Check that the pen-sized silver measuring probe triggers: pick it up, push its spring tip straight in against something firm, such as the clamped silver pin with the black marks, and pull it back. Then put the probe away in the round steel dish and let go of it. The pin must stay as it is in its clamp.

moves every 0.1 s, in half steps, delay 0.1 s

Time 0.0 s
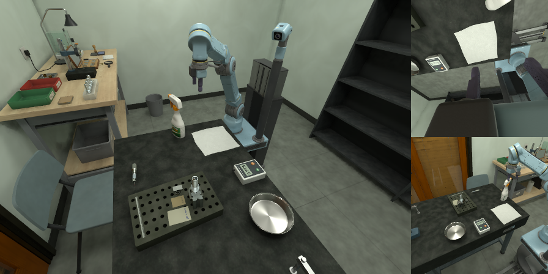C539 R494587442500600500464500593072e527578503

hold
R500496500
R500488500e500488500
R500476500e500472502
R500462500e500462502
R500456498e499462494
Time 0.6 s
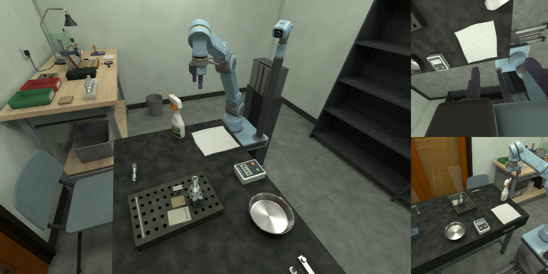C539 R494582443500600500464500593072e527574503

R500446500e497464486
R500448500e497464490
R498456500e500460498
R500460500e500458500
R500458500e500458500
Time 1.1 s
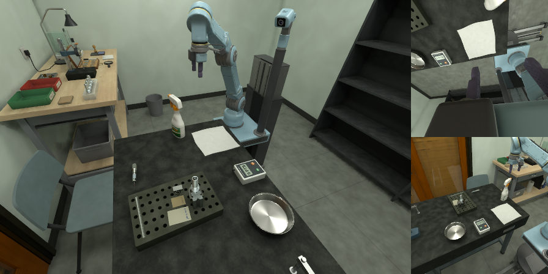C539 R494569442500600500464500593072e527563502

R500458500e500458498
R500462500e500460502
R500460500e500460500
R500460500e500460500
R500460498e500458500
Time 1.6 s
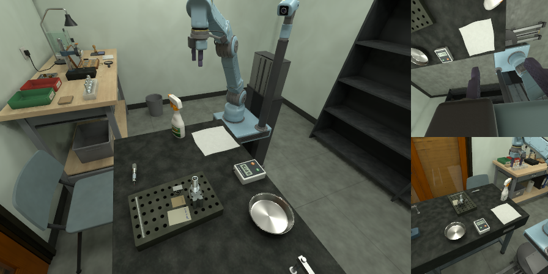C539 R494558442500600500464500593072e527552502

R500460500e500458500
R500460500e500460502
R500458500e500458500
R500460500e500458502
R500466500e501456508
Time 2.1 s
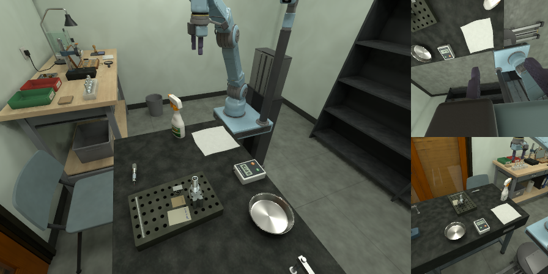C539 R494547442500600500464500593072e527541502

R500476500e503458512
Re503476508
hold
hold
hold
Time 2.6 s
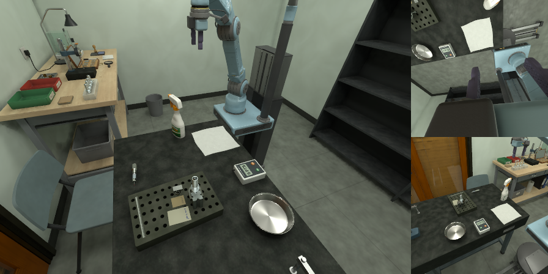C539 R494544442500600500464500593072e527535503

hold
hold
B500505500
B500513500
B500524500
B500534500
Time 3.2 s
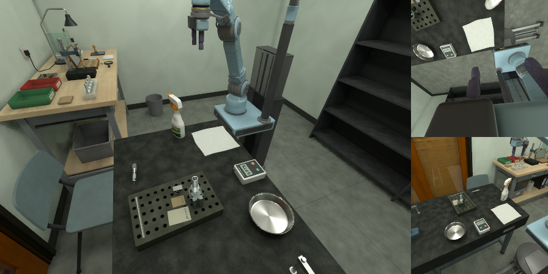C539 R496544438500600500464500593072e529535498

B500542500
B500550500
B500556500
B500561500
B500564500
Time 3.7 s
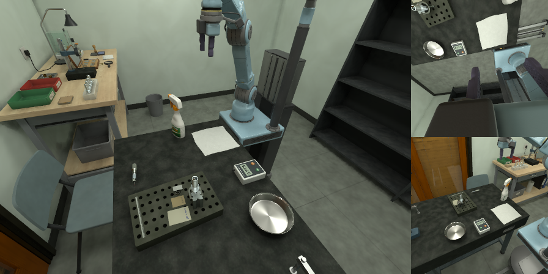C539 R506544412500600500464500593072e539535472

B500565500
B500566500
B500564500
B500561500
B500554500
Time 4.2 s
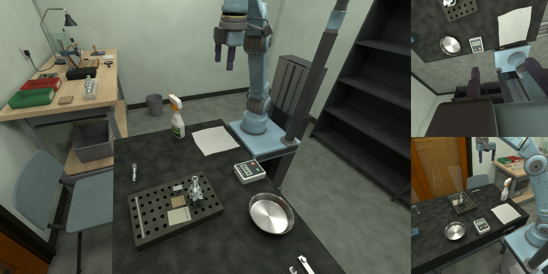C539 R518544379500600501464499593072e551535440

B500550500
B500542500
B500533500
B500523500
B500514500
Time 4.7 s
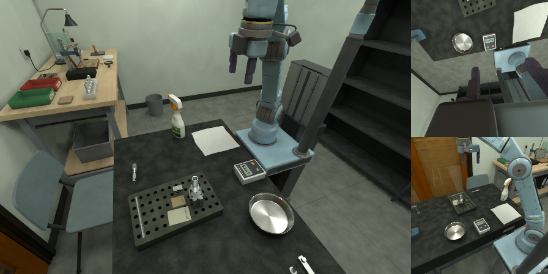C539 R526544359500600501464499593072e559535420

hold
hold
hold
hold
hold
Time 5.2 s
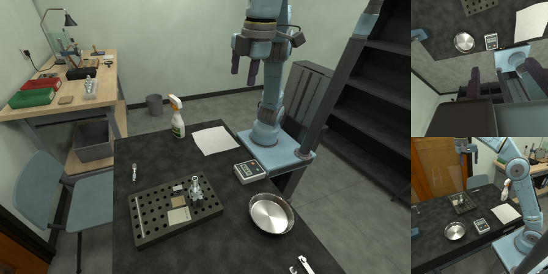C539 R526544358500600500464500593072e559535419

hold
R488512503500496500500
R475526509500490500500
R453544515500480500500
R440558520500472500500
R430568523502470500500
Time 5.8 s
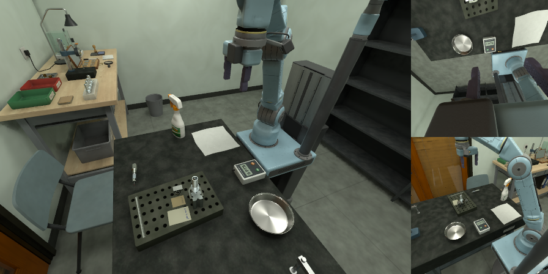C539 R519551361500600501454499589072e556534424

R424574526502468500500
R422576524502468500500
R422576526500468500500
R422576526500466500500
R421576528502466500500
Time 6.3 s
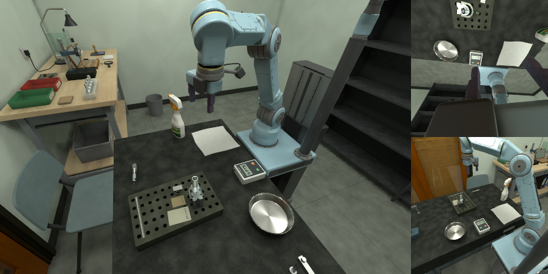C539 R499572367500600502429499570072e547536429

R422576524502468500500
R422578526500466500500
R422578526500466500500
R422574526502468500500
R422576526502468500500
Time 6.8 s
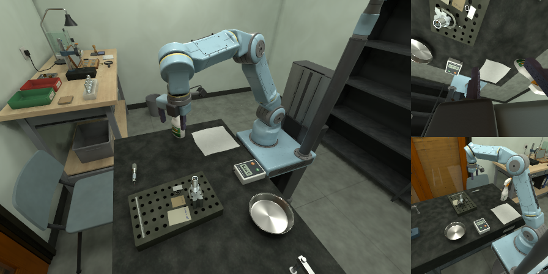C539 R478593375501600503410499544072e534543429

R422576526500468500500
R422578526500466502500
R422576526502466502500
R422576526502468500500
R420576526500468500500
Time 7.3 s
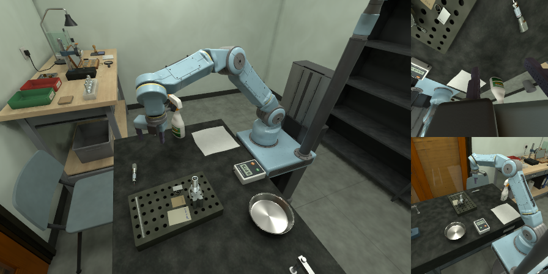C539 R456613382500600505401499514072e518556429

R422578526500468500500
R426578524502468500500
R432582523502468502500
R442576520500470502500
R457556515500478502500
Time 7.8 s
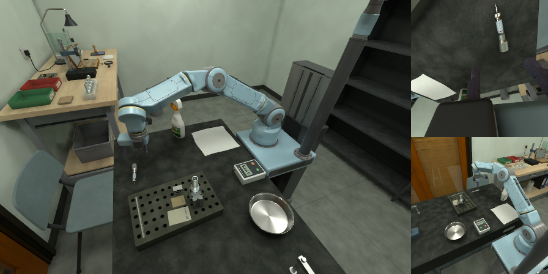C539 R437635388499600506401500483072e504575429

R473538507500486500500
R488518503
R496506502
R500500500500500502500
hold
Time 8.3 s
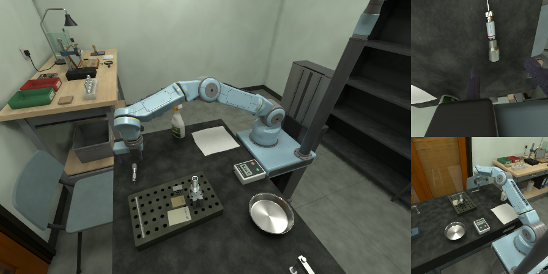C539 R432642390499600506403500474072e501579429

hold
R494510499500500500472
R488522497
R484534498500498500500
R482540498
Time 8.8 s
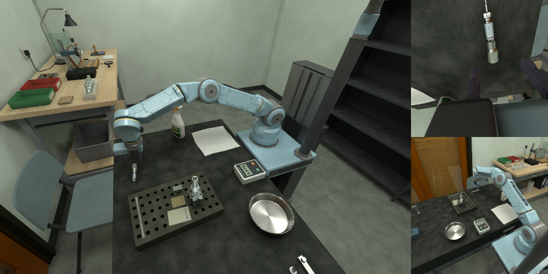C539 R430645389498600506403500474055e499584428

R486542499
R492540501
R496530502
R498526500
R498516500
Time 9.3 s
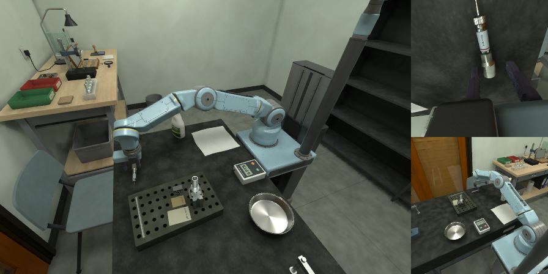C539 R427655390498600506404500473044e497590427

hold
hold
R500500500500500500460
R500500500500500500460
R500500500500500500460
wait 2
R500500500500500500460
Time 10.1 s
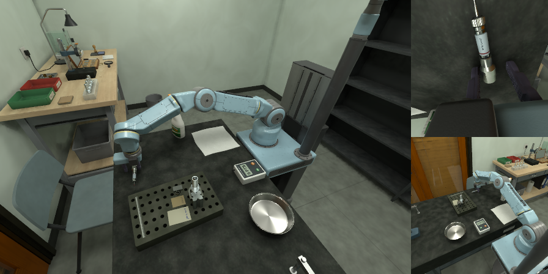C539 R427656390498600506404500473038e497590427

R500500500500500500468
hold
hold
hold
R504484498
R510466497
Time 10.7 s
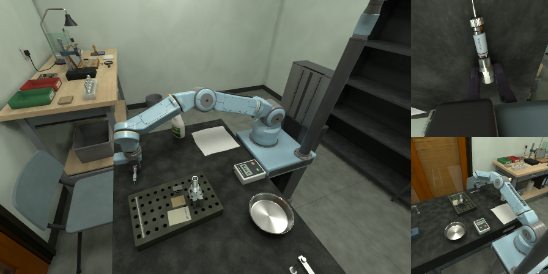C539 R427656390498600506404500473023e497589427

R525442491498500500500e515454512
R543428487498500498500
R564428481498500498500
R584436473496500498500
R593444470
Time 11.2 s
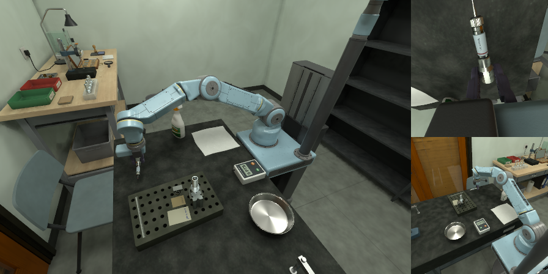C539 R436642387499600505404500473023e503576430

R596446472496500498500
R597448470
R594448472496500498500
R591450470
R582456475498500498500
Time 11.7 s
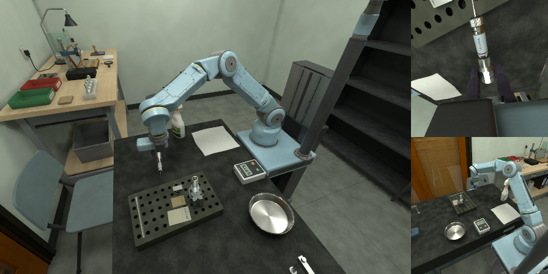C539 R464626378499600501404499473023e521552434

R560466482
R541476488498500498500
R519490494
hold
hold
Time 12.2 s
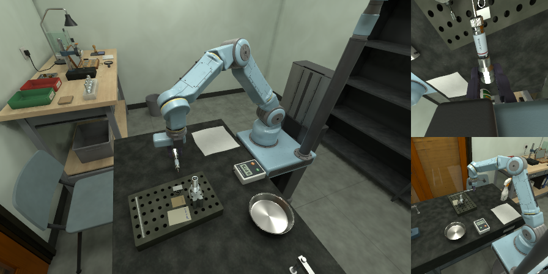C539 R476620375500600500404500474023e527546434

hold
R514502499
R530508497
R546514497
R552516497
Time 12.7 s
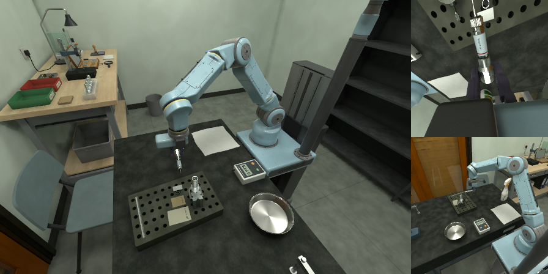C539 R481621374500600500404500473023e530544435

R544512493
R529506487
R517502486
R508500485
R503500488
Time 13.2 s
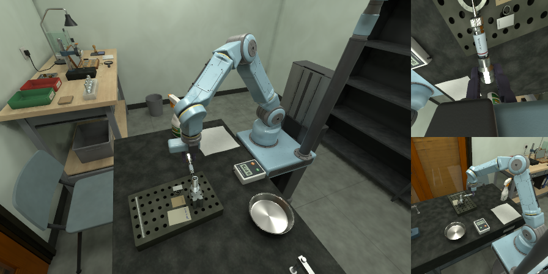C539 R489624372500600500404500473023e532543433

R501500490
hold
hold
hold
R499498512
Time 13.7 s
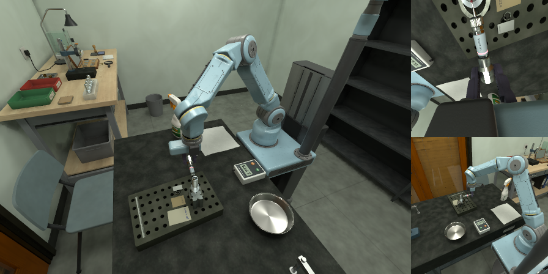C539 R490624370500600500404500474023e532543433

R504498520
R527500507500500500500
R557502484502500500500
R585500467504498502500
R597500462e534486480
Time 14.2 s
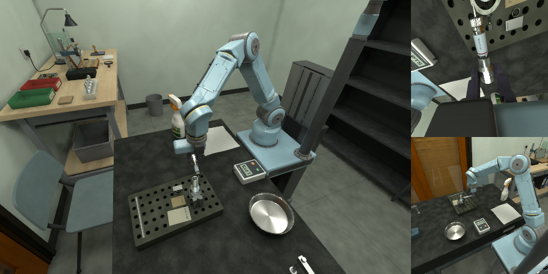C539 R498624370500600501404500473023e538540432

R602502457502500500500
R600502457504500500500
R602502457
R604500457502500500500
R602500459502500500500
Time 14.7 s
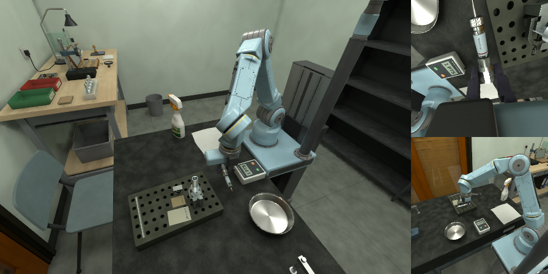C539 R525625358499600504404500473023e547537425

R600504459504500502500
R596516460
R591530462502500500500
R575544470502500500500
R560552478
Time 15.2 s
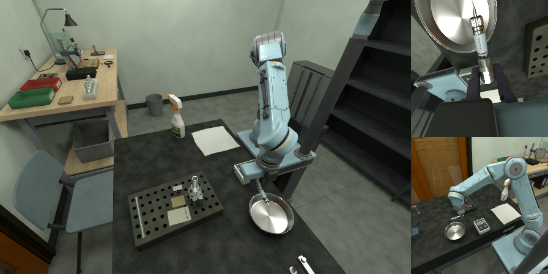C539 R551630348498600506404500473023e554540414

R541548486
R525536491
R512518495
hold
hold
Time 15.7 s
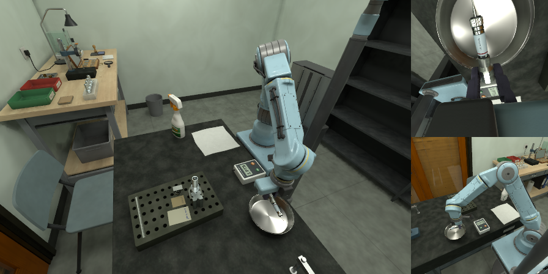C539 R559639345498600507404500473023e555543408

hold
hold
R498510500
R498524500
R496540498
R496546496
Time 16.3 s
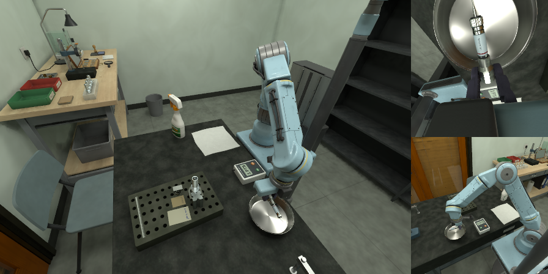C539 R559643345498600507404500473023e553545406

R496546496
R498536498
R498524500
R498516500
hold
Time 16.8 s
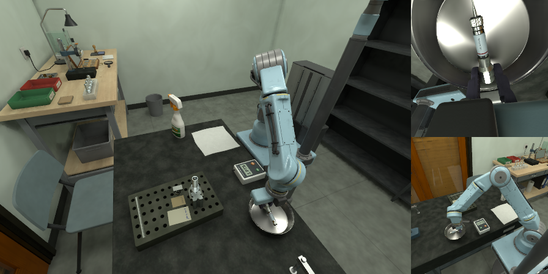C539 R558653344498600507404500473023e551549402

R500502500
hold
hold
R500502500500500500515
hold
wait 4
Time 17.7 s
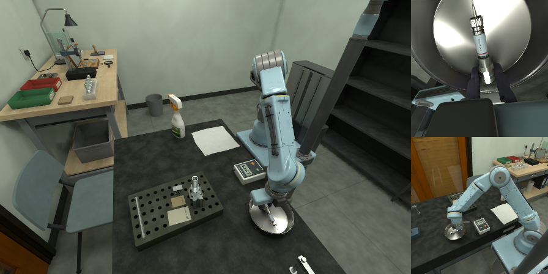C539 R558653344498600506404500473030e552549402

hold
hold
R502492500
R504476502
R506452501
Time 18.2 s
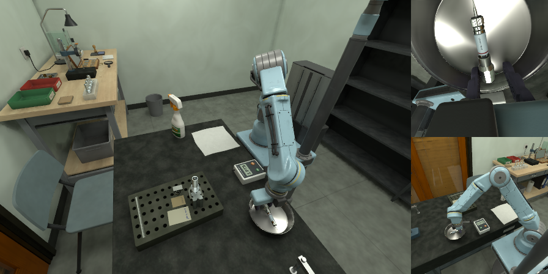C539 R558651344498600506404500473039e552548403

R504426502
R502408500
R500404500
R500420500e510476533
R500440500
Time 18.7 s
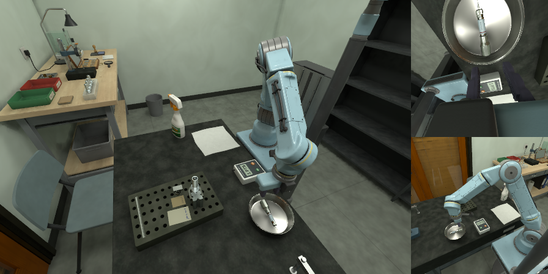C539 R559629344498600506404500473039e556540413

R498466500
hold
hold
hold
hold
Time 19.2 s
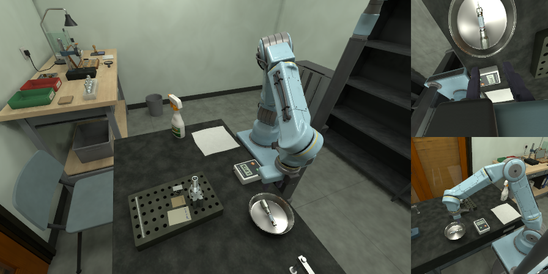C539 R559624344498600506404500473039e557538414

hold
hold
hold
hold
hold
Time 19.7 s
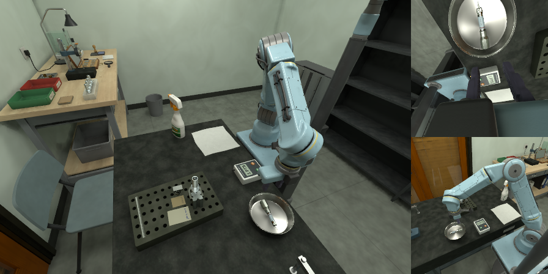C539 R559624344498600506404500473039e557539414

hold
hold
hold
hold
hold
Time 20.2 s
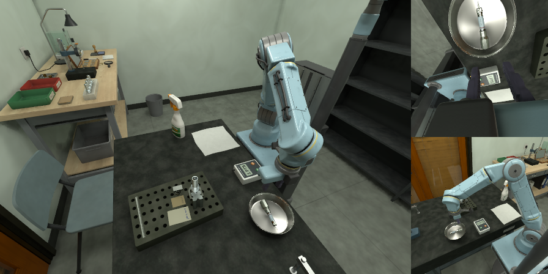C539 R559624344498600506404500473039e557539414

done
